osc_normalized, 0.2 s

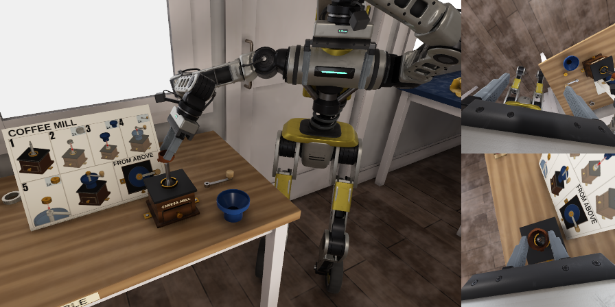R 416 -444 209, 33 -44 -84, -80 -60 0, 41. L 403 -26 441, 0 0 -100, 0 -100 0, 110. Base. Camera 1094 -90 637, -84 -20 -50, -24 97 0

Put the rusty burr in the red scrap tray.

[-0.048, -0.077, 0.227, 0.000, 0.000, 0.000, 0.43, 0.000, 0.000, 0.000, 0.000, 0.000, 0.000, -1.00, 0.000, 0.000, 0.000]
